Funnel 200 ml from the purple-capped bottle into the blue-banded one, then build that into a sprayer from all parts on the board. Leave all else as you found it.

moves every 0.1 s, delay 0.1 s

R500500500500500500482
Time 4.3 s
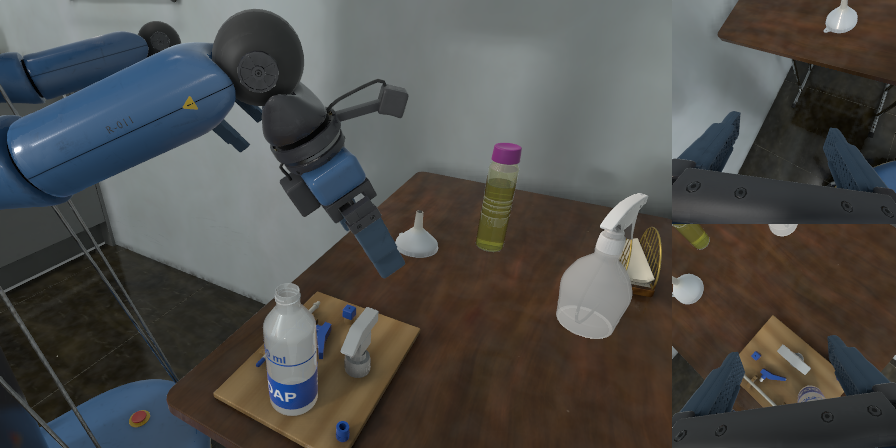C528 R512562360545587518534502406094e409533343 L459563475565575512479533408094e349527433

R501496503500496499500 L506502503498500500500
R503490509501490498500 L515505509495501501500
R505484515502483498500 L522510517492502501500
R507480519502477497500 L528513525489503500500
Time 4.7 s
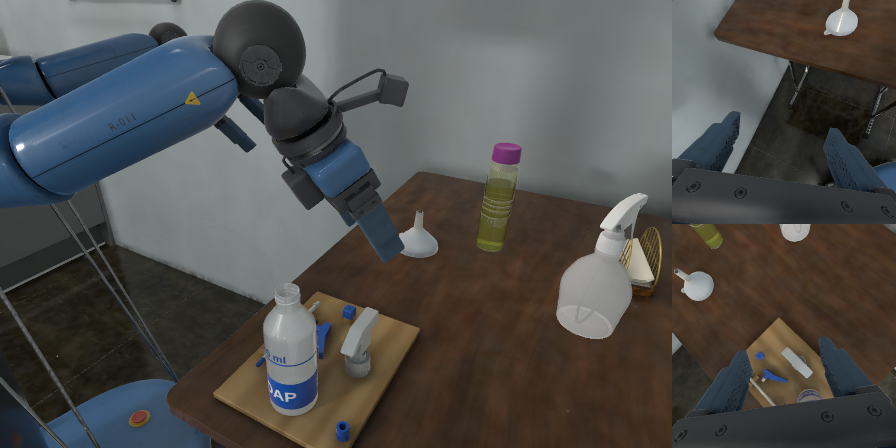C528 R513559363545586524544502410076e410533344 L464565478565576507477528407094e354529435

R508477522502475496500 L524513533487504497500
R506476523502474496500 L513511540486505493500
R504478519502477497500 L497508542487504490500
R503483514502482498500 L483505540489503489500
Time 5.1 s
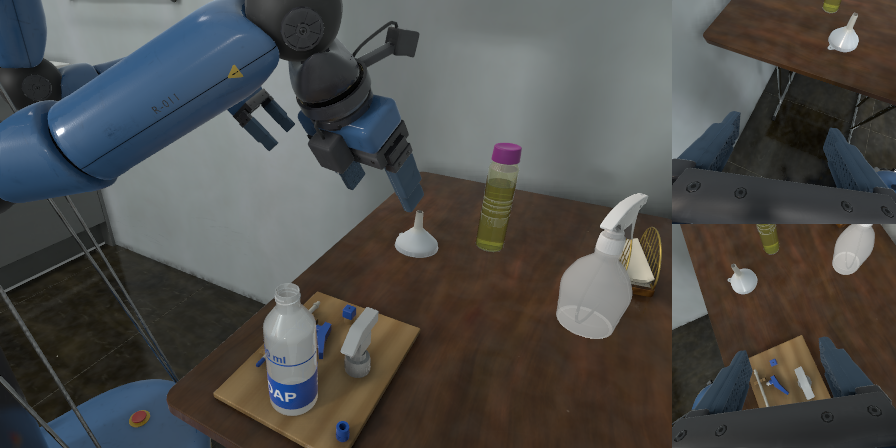C528 R516549372537583542575500434076e420532344 L472571493570571488472511404094e373532443

R501490508501490499500 L475503536490503488500
L471502533491502487500
R500499500500499500500 L472501528493501488500
L478501521495501491500
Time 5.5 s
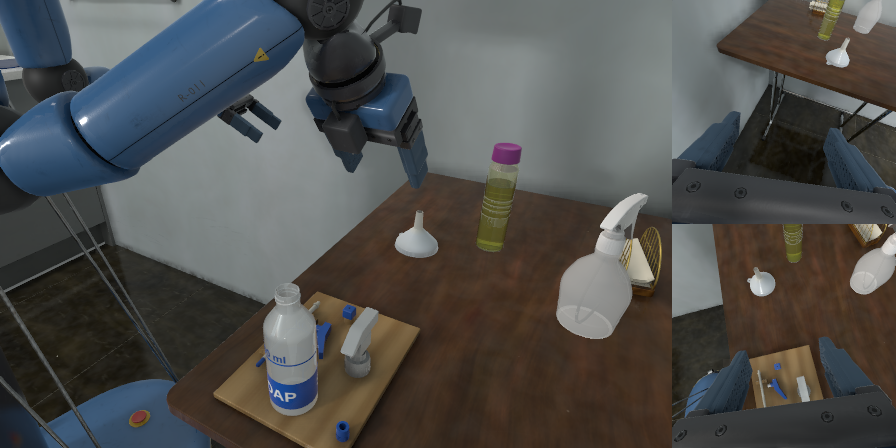C528 R517545375532582547583500444076e426531344 L461572509581553475470501405094e380533451

R500500500 L488501513
L496500504500500499500
hold
L500500499
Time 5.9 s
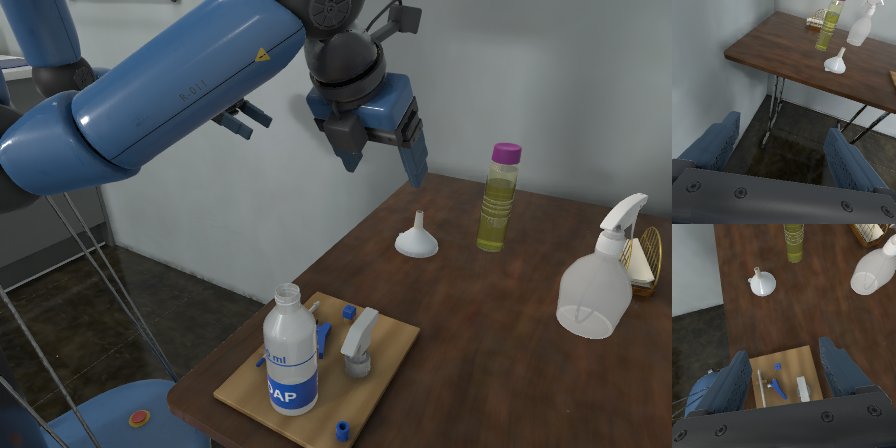C528 R517545375532582547583500444076e426531344 L456572514584547473469500405094e381532455

hold
B500501497
B501503489
B503507477
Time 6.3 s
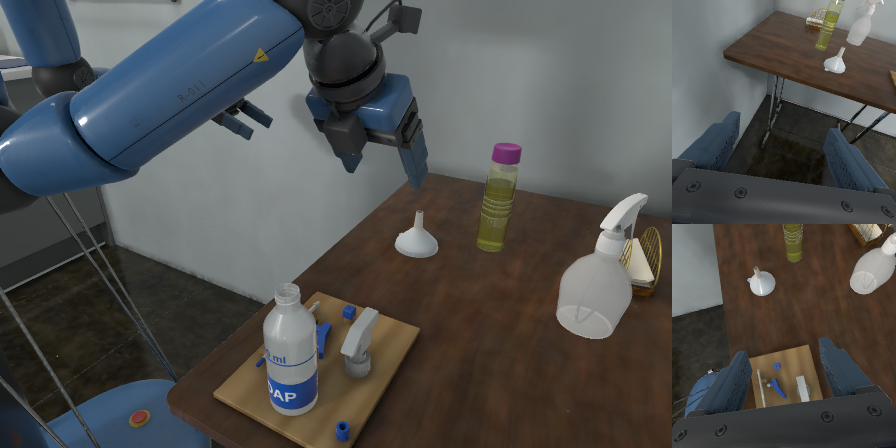C528 R517545374532582547583500444076e426531344 L457572514584547472469500405094e381532455

B505510466
B506513456
B507515448
B508518440
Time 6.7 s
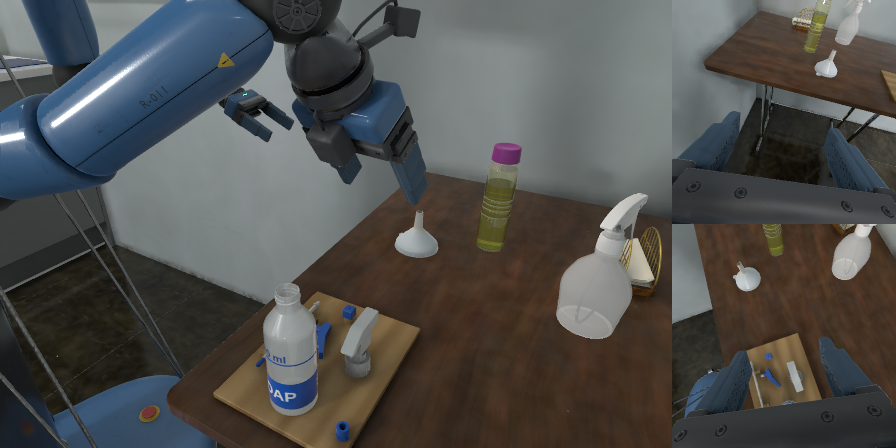C528 R515545363537582543576500435076e422531343 L472572508580547463458500409094e388532459

B509519434
B510520428
B510521426
B511522424
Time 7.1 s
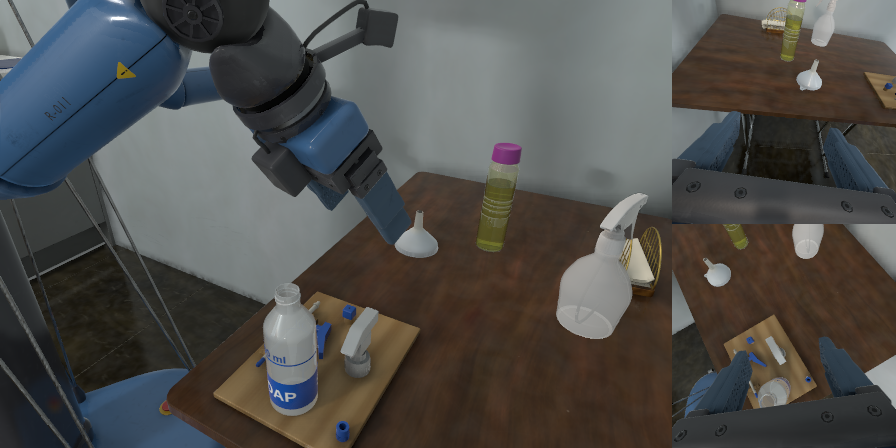C528 R508545343546582534560500420076e413531344 L497572494570547447440500420094e403532463

B511522425
B510521426
B509520430
B509518435
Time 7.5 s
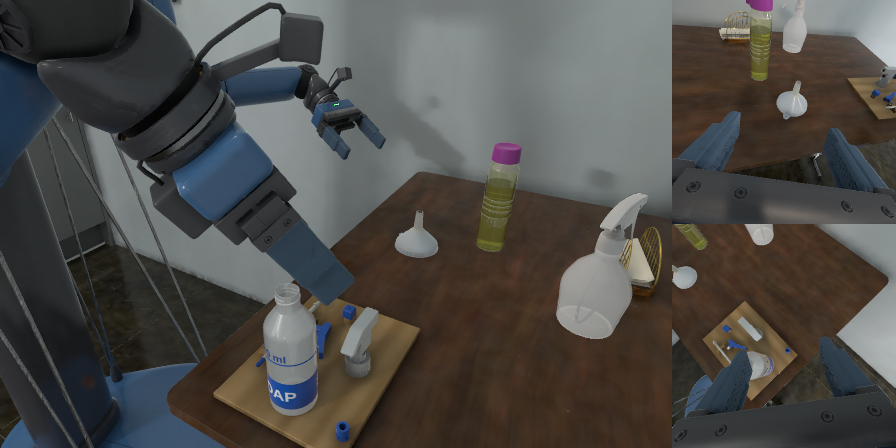C528 R496545324552582523540500408076e404531346 L520572473556547432423500437094e422532465

B508516441
B507514450
B505512460
B504509469
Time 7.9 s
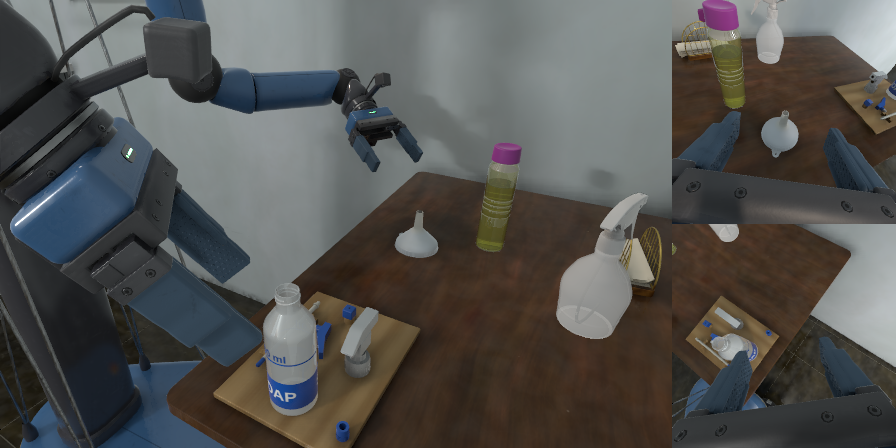C528 R484545311555582514524500403076e397531349 L534572454544547423413500451094e437532463

B502506479
B501503491
hold
hold
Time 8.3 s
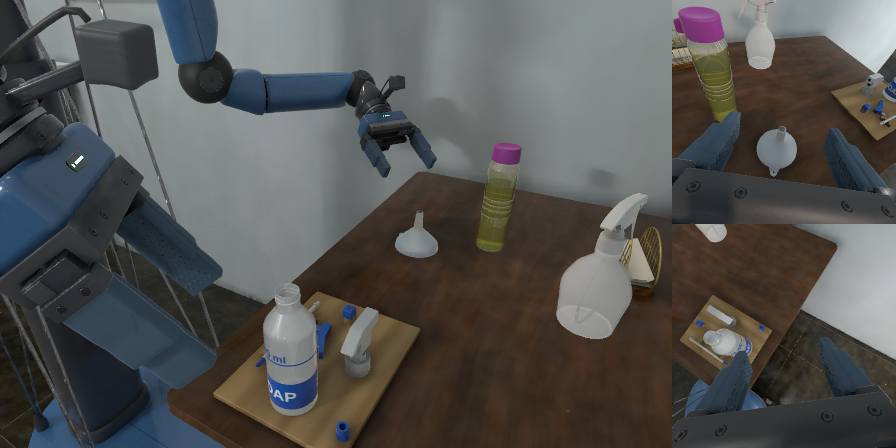C528 R480545308556582511519500402076e395531351 L537572448540547421411500455094e442532461

hold
hold
hold
R500501500 L500501500
R500506500e500506500 L500506500e500506500
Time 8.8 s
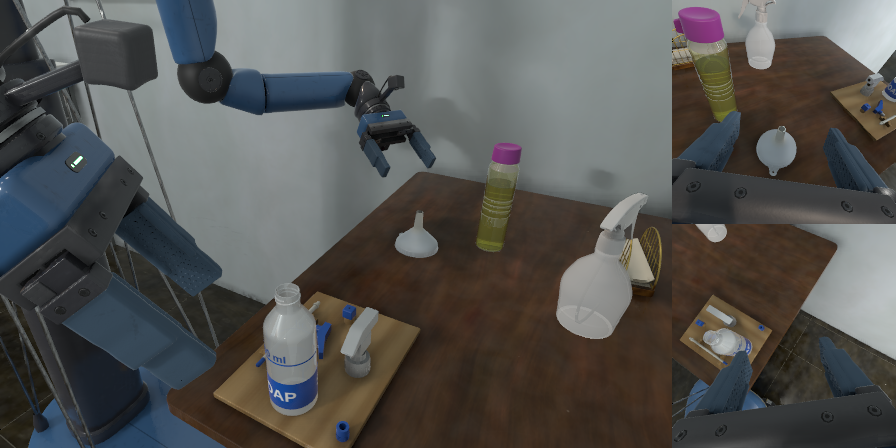C528 R480545308556582511519500402076e395531351 L537572448540547421411500455094e442532461

R500513500e500514500 L500513500e500514500
R500520500e500519500 L500520500e500519500
R500525500e498521502 L500525500e501520500
R500524500e498521501 L500524500e501520500
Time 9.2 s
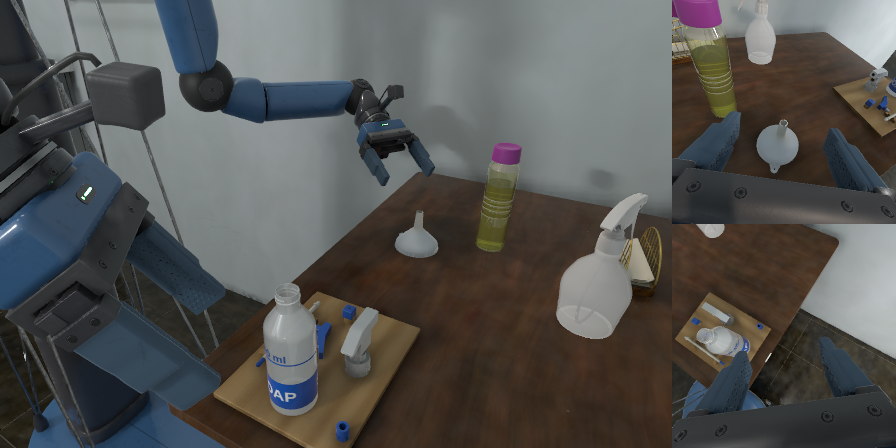C528 R480551308556582511519500402076e394536351 L537578448540547421411500455094e442537461

R500520500e500520500 L500520500e500520500
R499519500e500520500 L500519500e500520500
R499519500e500520500 L500519500e500520500
R500519500e500520500 L500519500e500520500
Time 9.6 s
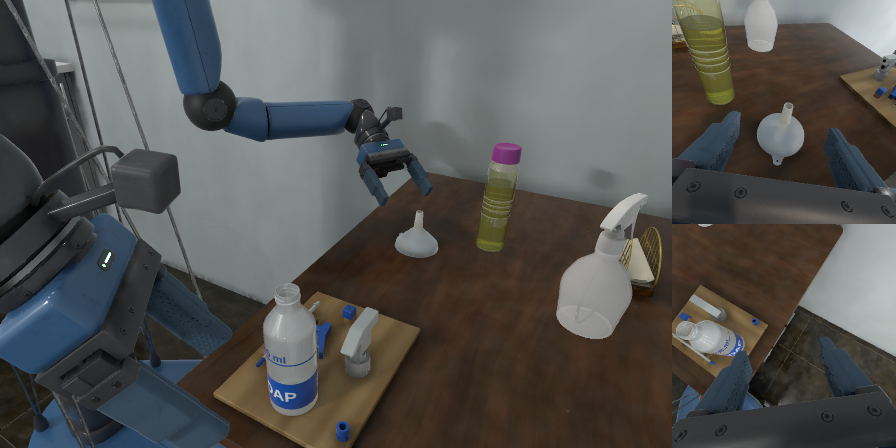C528 R480561308556582511519500402076e394545351 L537588448540547421411500455094e442546461

R500519500e500520500 L500519500e500520500
R500516500e501520499 L500516500e499520500
R500509500e502516498 L499509500e499516499
hold
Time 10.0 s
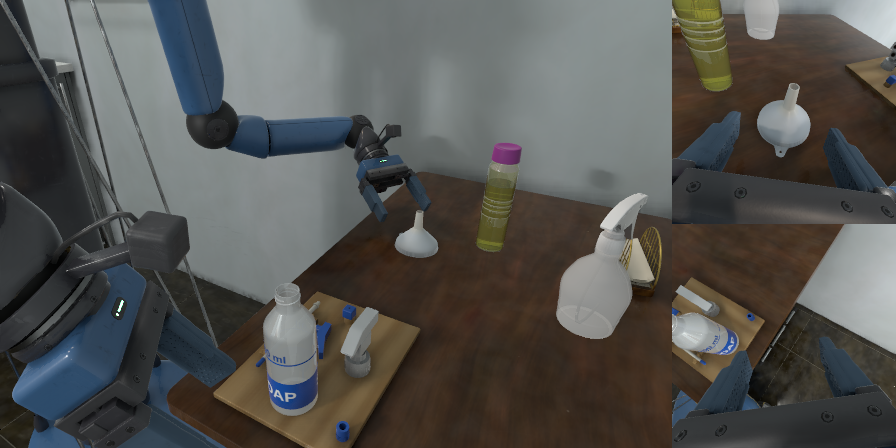C528 R480570308556582511519500402076e394554351 L537597448540547421411500455094e442555461

hold
hold
hold
hold
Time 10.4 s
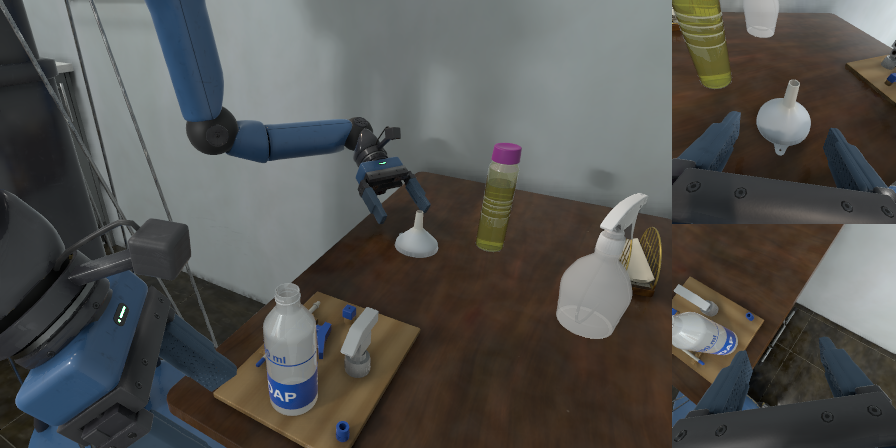C528 R480570308556582511519500402076e395556351 L537597448540547421411500455094e442557461

L503504495
L505507489
L507511483
L509513479
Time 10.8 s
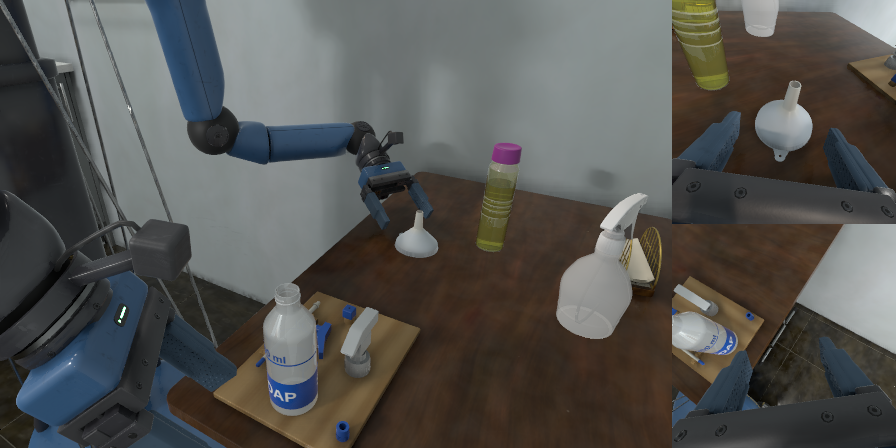C528 R480570308556582511519500402076e395556351 L538599445540547421411500455094e442557461

L509513480500499500500
L507510484
L505506490
L503504494
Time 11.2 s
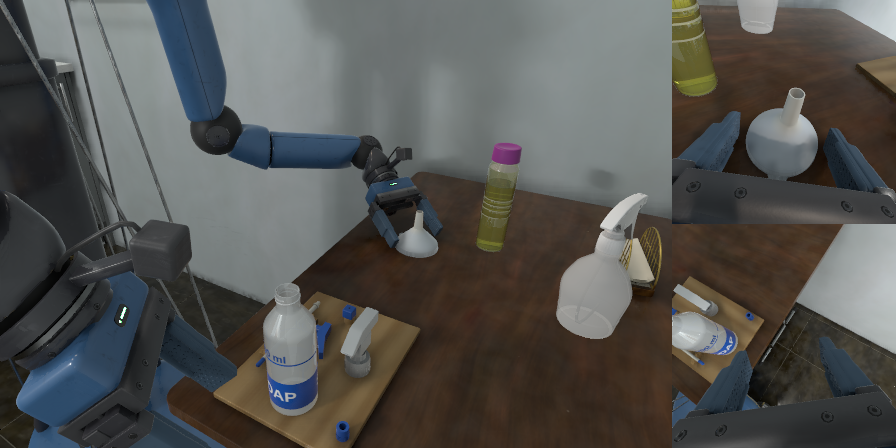C528 R481570308556582511519500402076e395556351 L542605437540547421411500455094e444557461

hold
hold
L500499500500500500497
hold
L500500500
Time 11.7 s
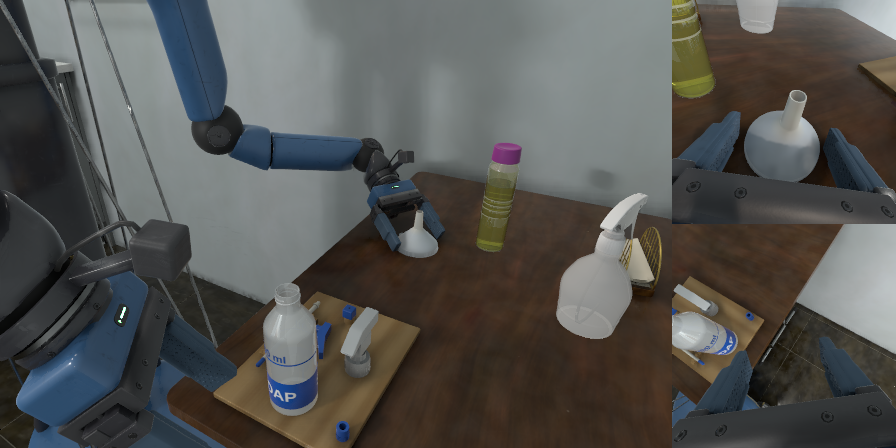C528 R480570308556582511519500402076e395556351 L543605436540547422411500455094e445557461

L500500500500500500497
hold
L500500500500500500497
hold
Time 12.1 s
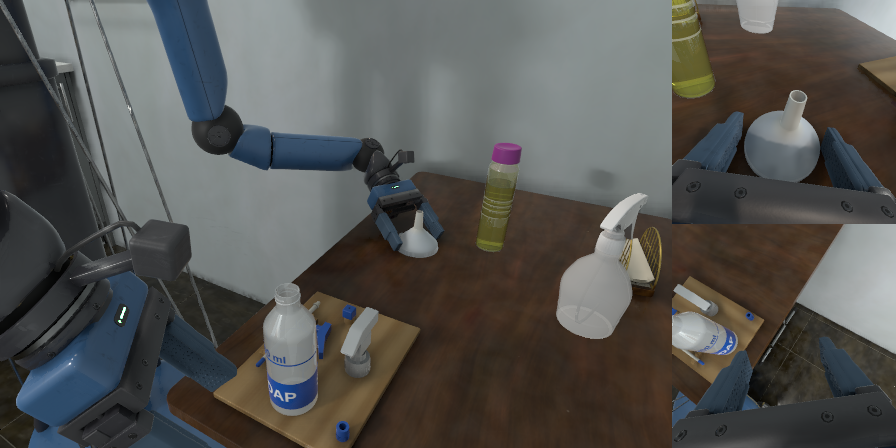C528 R480570308556582511519500402076e395556351 L543605436540547422411500455085e445557461

L500500500500500500497
hold
L500500500500500500497
hold
L500499500500500500497
hold
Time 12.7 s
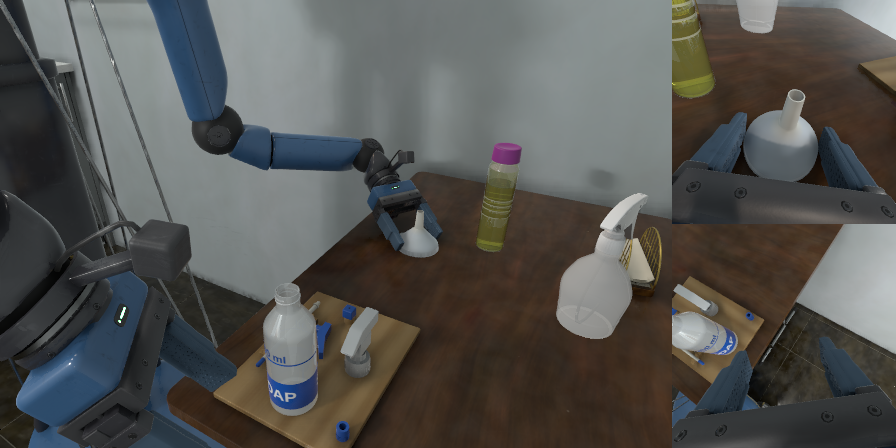C528 R480570308556582511519500402076e395556351 L543605436540547422411500455080e445557461

L499500500500500500497
hold
hold
L500500500500500500497
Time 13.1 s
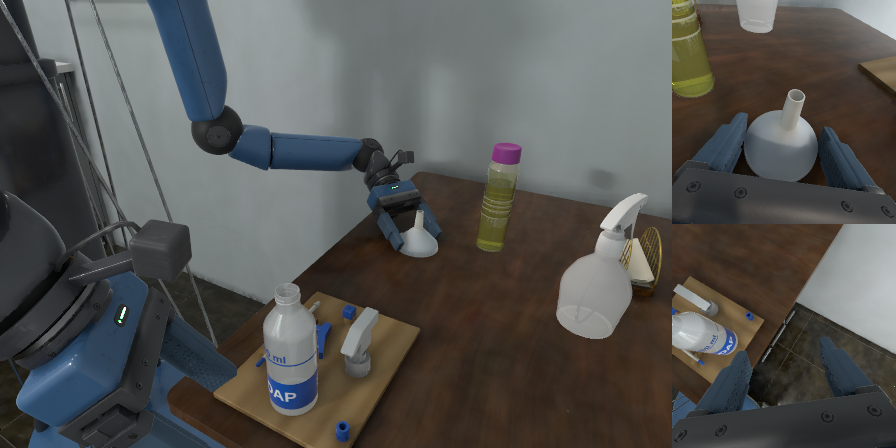C528 R480570308556582511519500402076e395556351 L543605436540547422411500455079e445557461

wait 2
L500494500
L500486500
L499474497500502497500
L496466493500505493500
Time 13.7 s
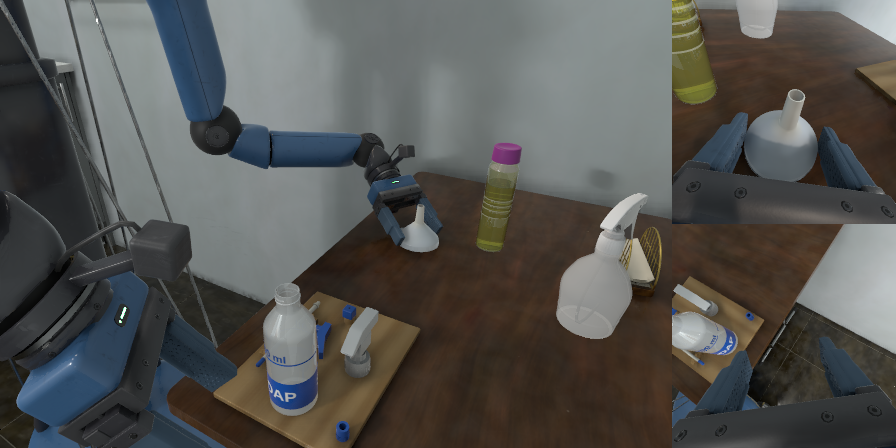C528 R481570308556582511519500402076e395556351 L543601436540547421411501455079e444557460

L491472484501511485500
L487481475502516477500
L485485472502518474500
L484486472501518473500
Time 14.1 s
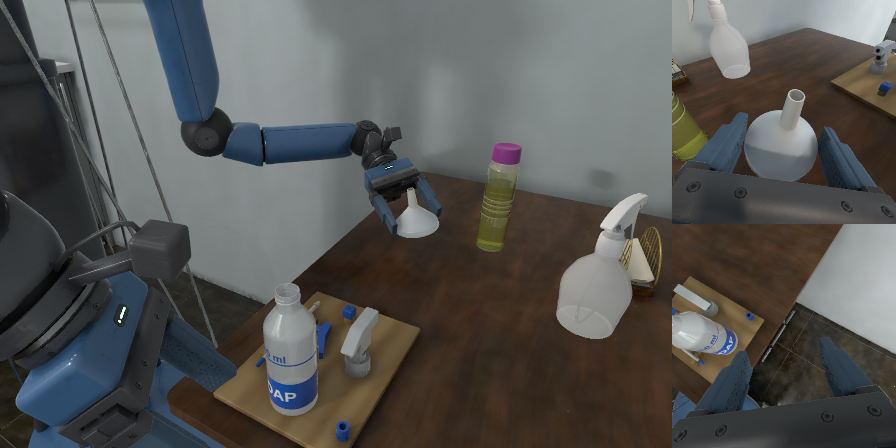C528 R480570308556582511519500402076e395556351 L538590427536539415408527473079e440557459

L485485472501517472500
L484485471500516472500
L483485471499515471500
L484485471499514471500
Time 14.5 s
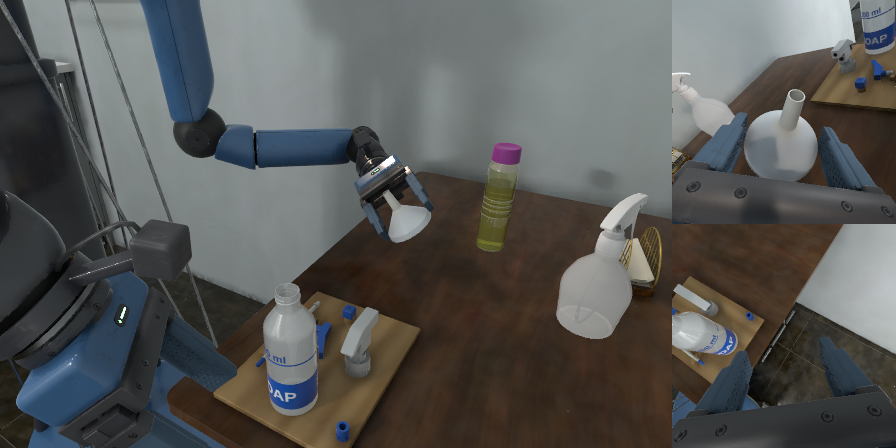C528 R481570308556582511519500402076e395556351 L531583414527525407423564495079e437558458

L484485471498513471500
L483485471497513470500
L483484471496511470500
L483484471495510470500
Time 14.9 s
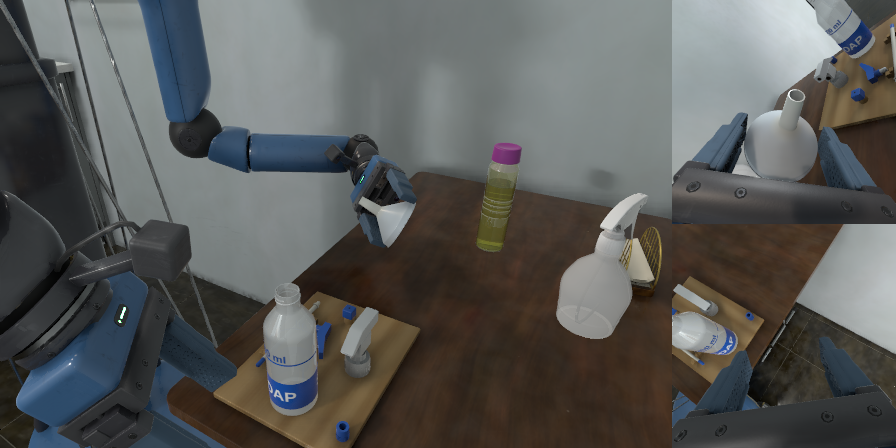C528 R480570308556582511519500402076e395556351 L523576401516511402460592504079e435558458

L482484471495509469500
L482483470494508469500
L482483470493507469500
L483484469492505469500
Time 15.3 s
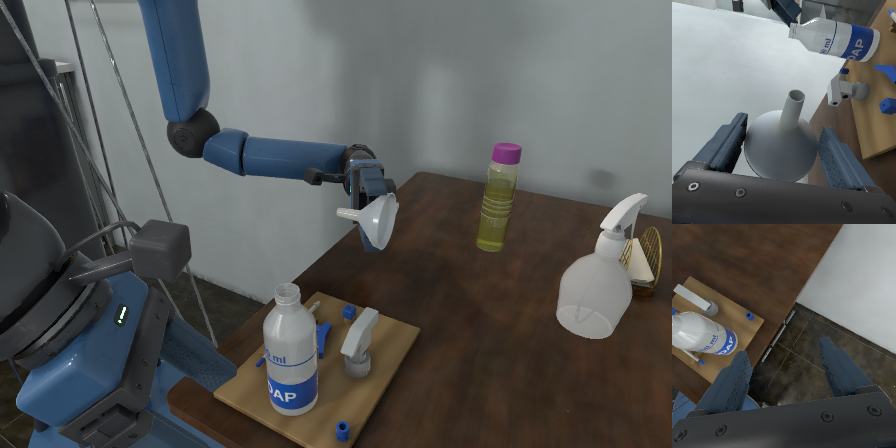C528 R480570308556582511519500402076e395556351 L515569388505497400507600497079e434558458

L482484469491504469500
L481483469490503469500
L481482469489502470500
L481482468488500470500
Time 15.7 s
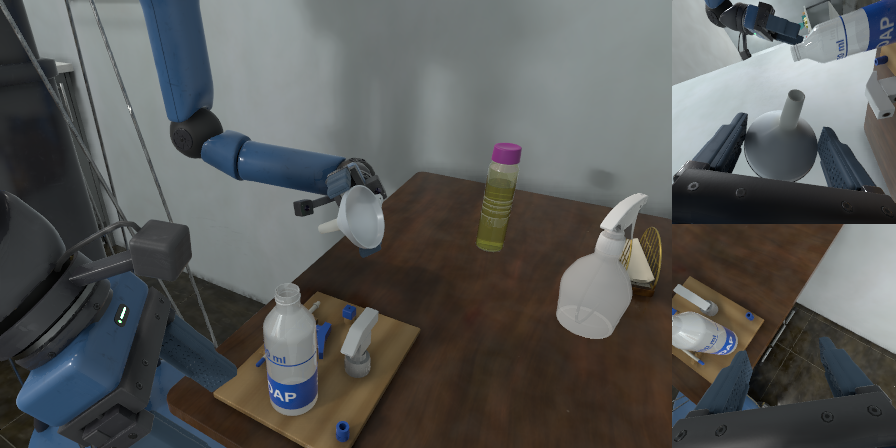C528 R480570308556582511519500402076e395556351 L507562374494482402551584482079e435558457

L481482467488499470500
L481482467487497470500
L480482467486496471500
L480482466486495471500
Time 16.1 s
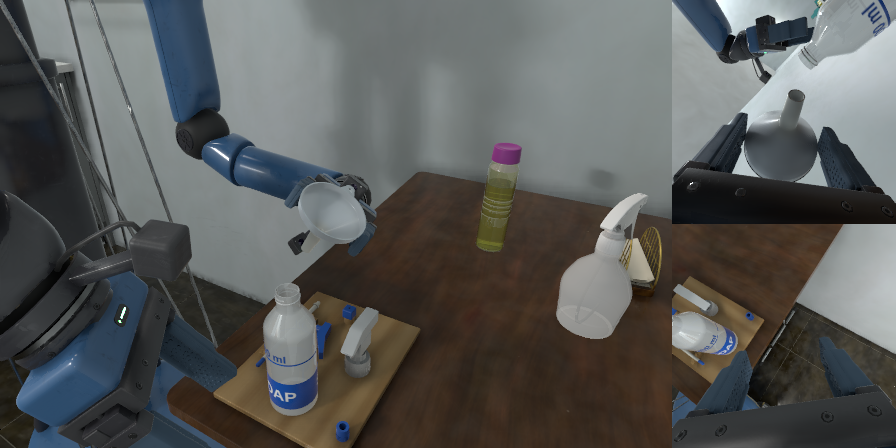C528 R480570308556582511519500402076e395556351 L498554359485467407583547470079e439557455

L480481465485493472500
L481483467486492474500
L487494478491494483500
L494505491495497492500
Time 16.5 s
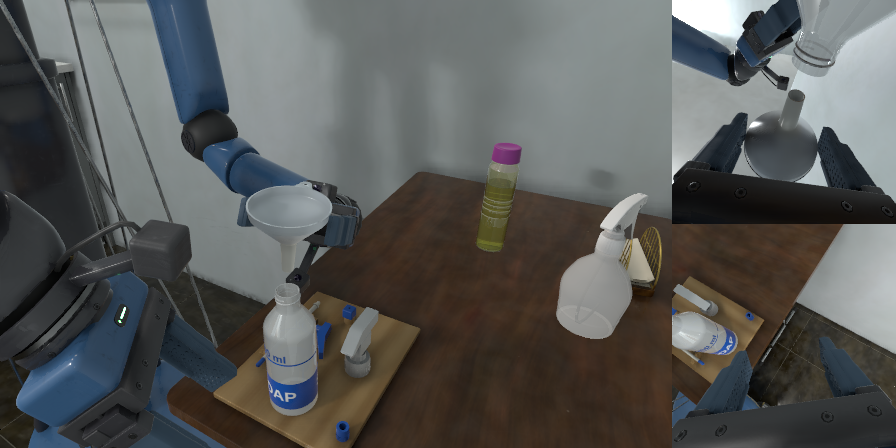C528 R480570308556582511519500402076e395556351 L489546344479454414596505473079e444557449

L498506498498499497500
hold
hold
hold
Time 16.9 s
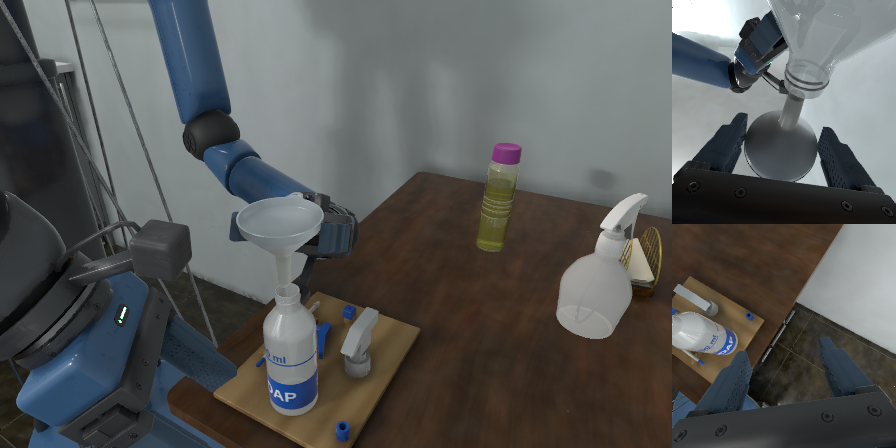C528 R481570308556582511519500402076e395556351 L488548343478453415597500475079e445556447

L501504501501500499500
L501510502501500498500
L501515501
L500519500
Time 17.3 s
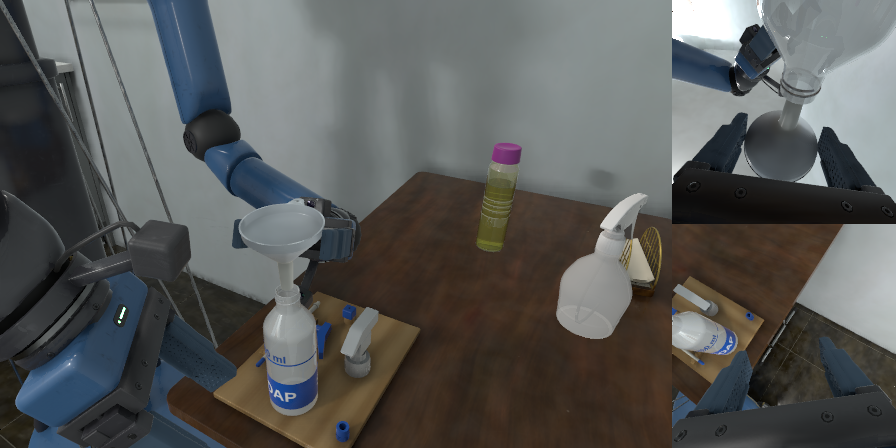C528 R480570308556582511519500402076e395556351 L489551343477454414597499475079e446556446

L500519500
L500516500
L500510500
L500505500500500499515
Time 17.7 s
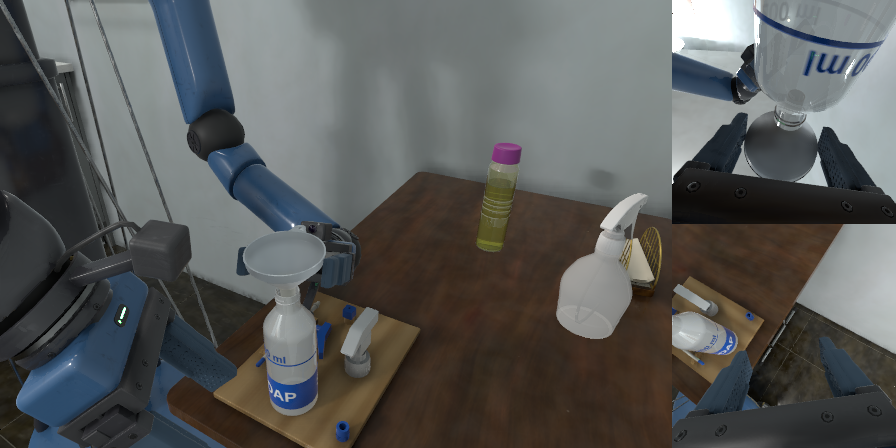C528 R480570308556582511519500402076e395556351 L489559343477454414597499475079e448556444

L500502500
L500501500500500500500
hold
hold
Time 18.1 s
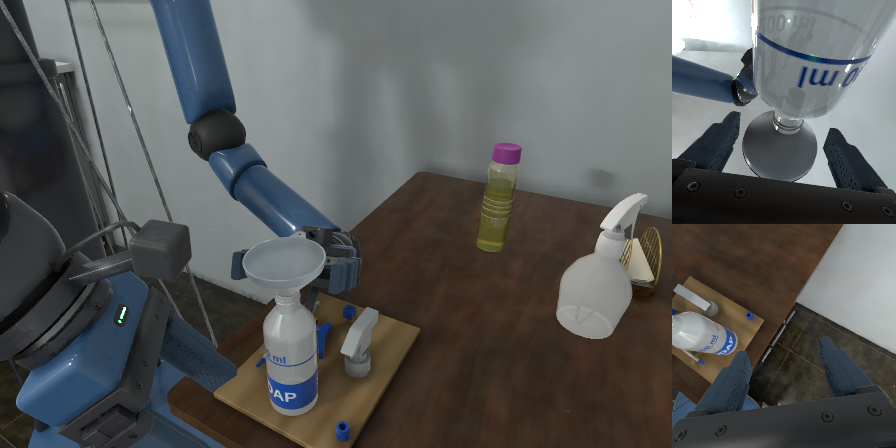C528 R480570308556582511519500402076e395556351 L489560343477454414597498475094e449555444

hold
L502498508
L504497518
L506496527
L509494532499500502500
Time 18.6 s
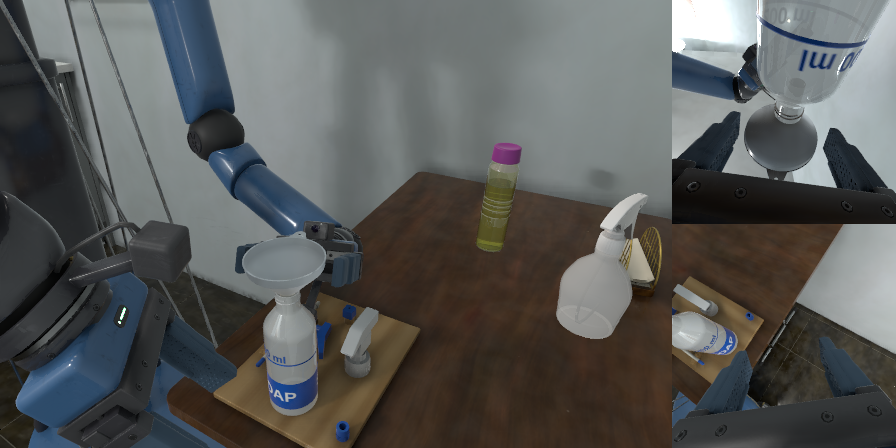C528 R481570308556582511519500402076e395556351 L490559347477454414597498475094e448556446

L515492535497502510500
L521490536494503519500
L526488535492503526500
L528489534491504529500
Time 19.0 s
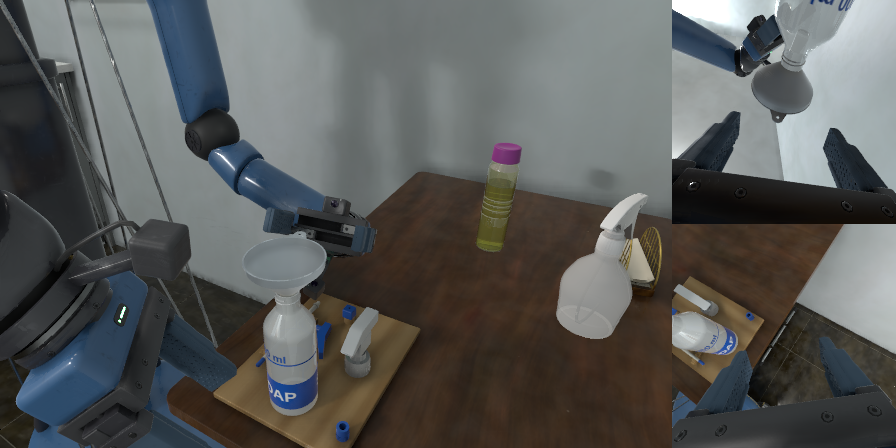C528 R480570308556582511519500402076e395556351 L497556362483448417595512473094e444557451

L528491534491504530500
L529493534491504530500
L529495533490504531500
L529496533491504531500
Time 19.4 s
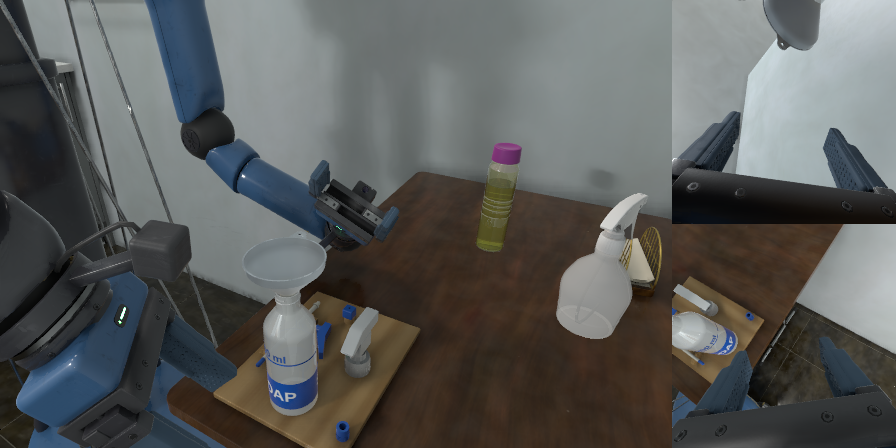C528 R480570308556582511519500402076e395556351 L509552377505435424579549463094e441557454

L530499533491504530500
L530501533491504530500
L529504533491504530500
L529506533491504530500
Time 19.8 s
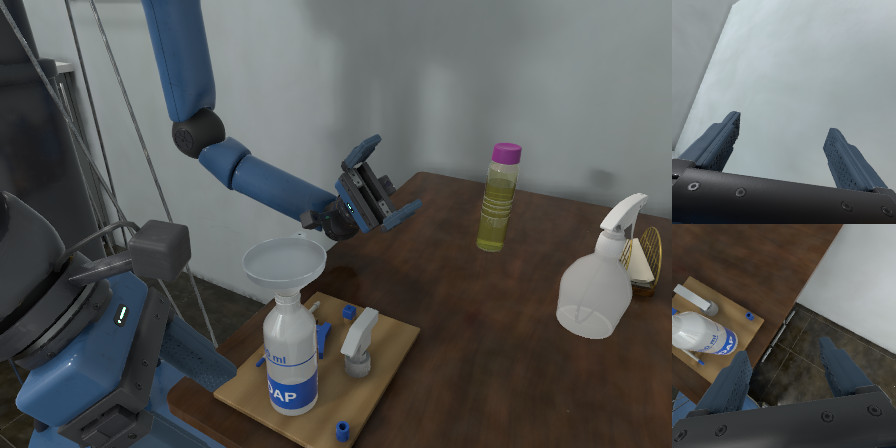C528 R480570308556582511519500402076e395556351 L523552392531434432547573451094e436558457

L529508532491504530500
L528509532491503530500
L528512533491503531500
L528514532491504531500
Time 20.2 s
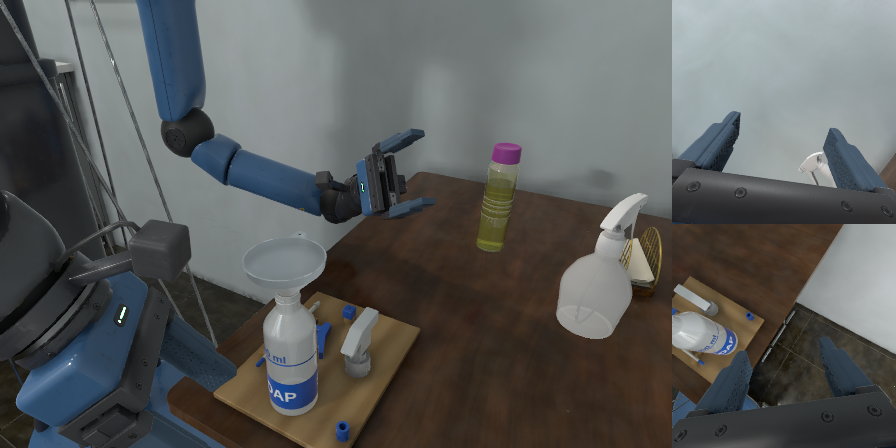C528 R480570308556582511519500402076e395556351 L536555406556446437507579439094e430558458

L527516532491504530500
L527517532491504530500
L527519532491504530500
L526521531491504530500
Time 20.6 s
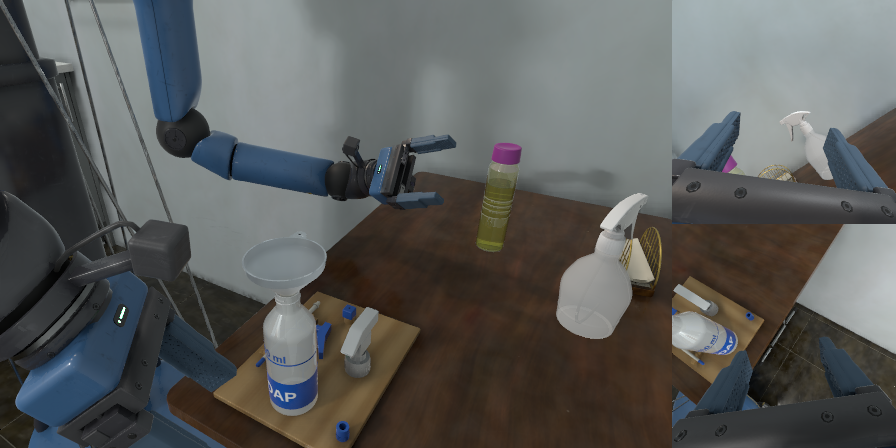C528 R480570308556582511519500402076e395556351 L548562421572469438468565431094e429558458

L525523531491504531500
L524524531491504531500
L524525531491504530500
L523526530492504529500
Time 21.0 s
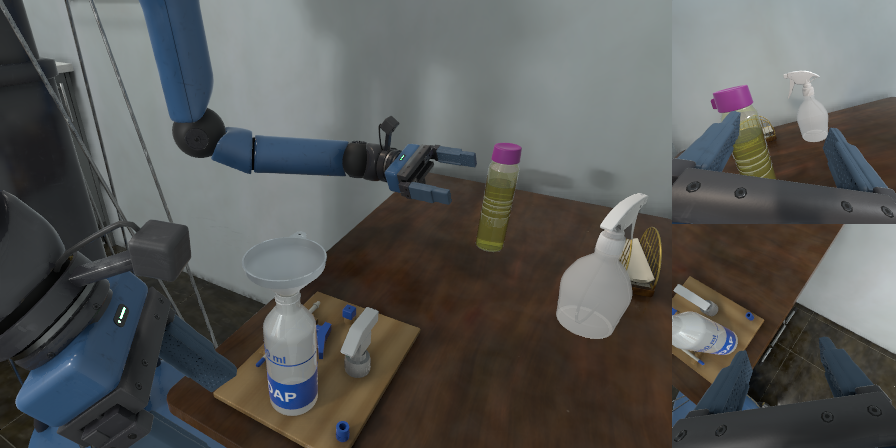C528 R480570308556582511519500402076e395556351 L561574436576499435438529427094e442557459

L518522524494503525500
L512516517495502518500
L506508508497501509500
hold
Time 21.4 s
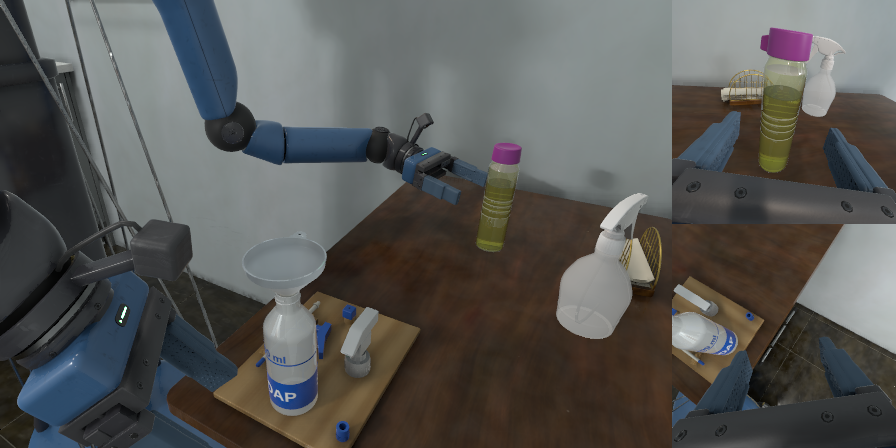C528 R481570308556582511519500402076e395556351 L568582445571516431430502429094e452556463

hold
hold
hold
hold
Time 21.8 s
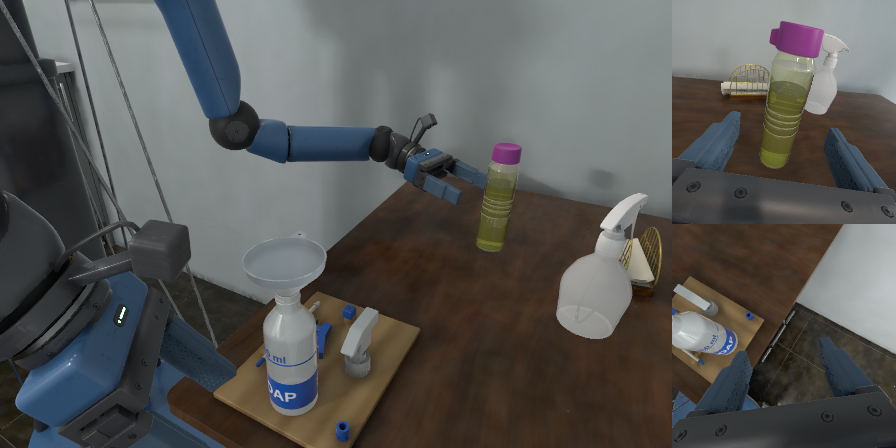C528 R480570308556582511519500402076e395556351 L568583446570517431430500429094e452556463

L500499499
hold
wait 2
L506502495
L513503489
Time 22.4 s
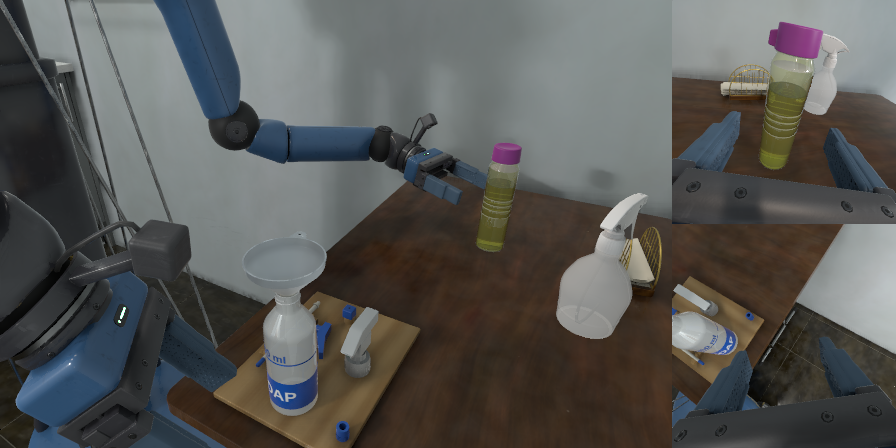C528 R480570308556582511519500402076e395556351 L568582446570517431430500429094e452556463

L519504483
L523506479
L522506480
L518505483501500501500
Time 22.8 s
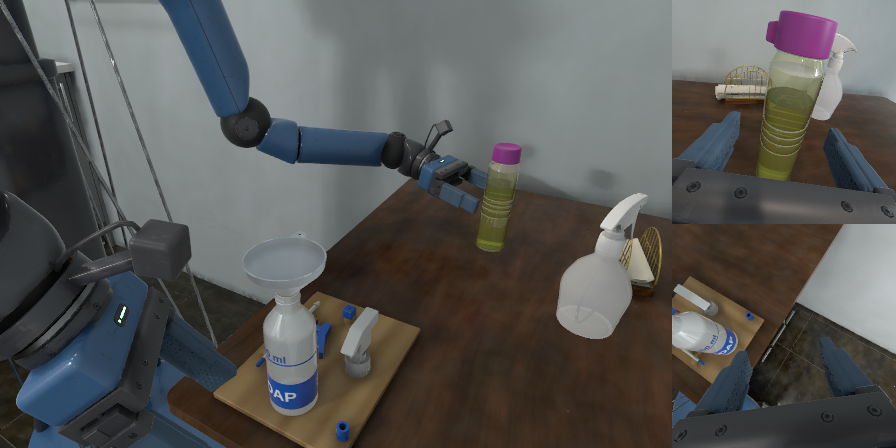C528 R481570308556582511519500402076e395556351 L578585437570517431430500429094e462553463

L513503488
L507501493
hold
L500500500
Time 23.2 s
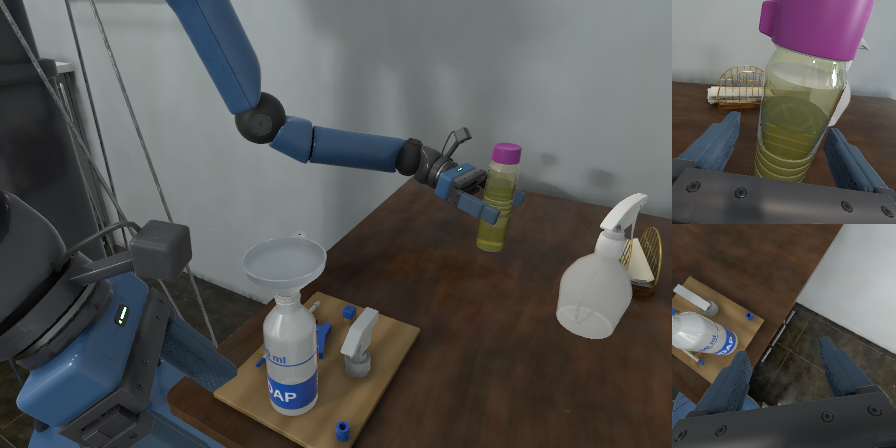C528 R481570308556582511519500402076e395556351 L582586433570518431430500429094e466552462

L500500500500500500460
L500500500500500500460
L500500500500500500460
hold
L500499500500500500460
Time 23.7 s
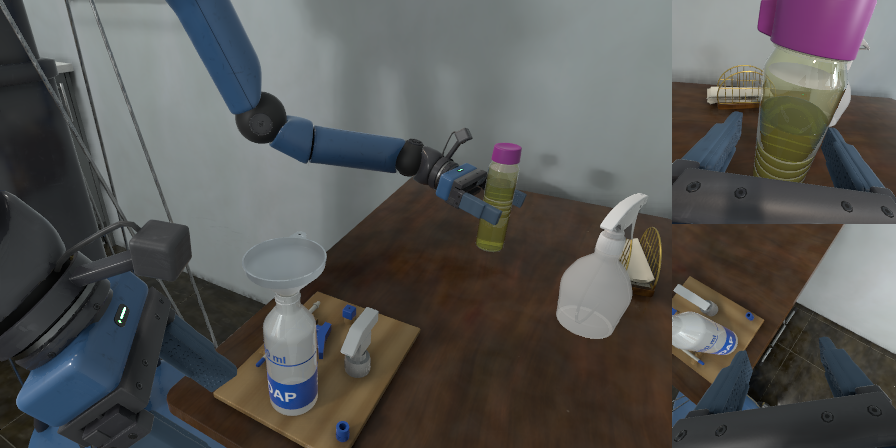C528 R481570308556582511519500402076e395556351 L583586432570518431430500429082e466552462

L500499500500500500467
hold
hold
hold
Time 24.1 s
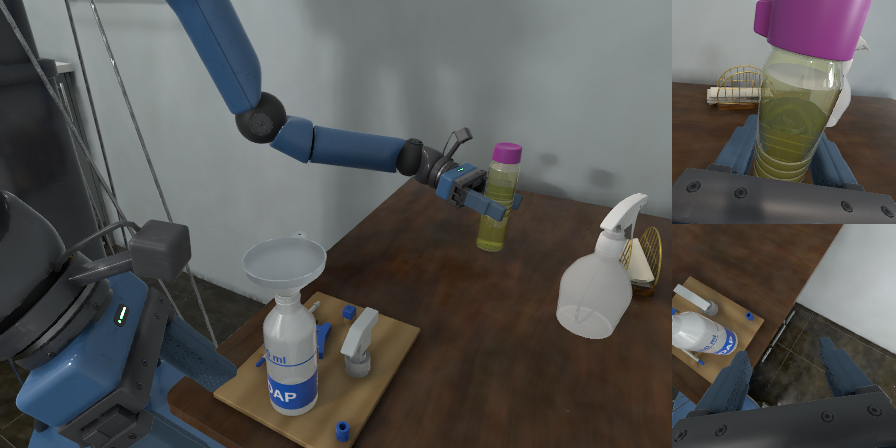C528 R480570308556582511519500402076e395556351 L583586432570518431430500429053e466552462

hold
hold
hold
hold
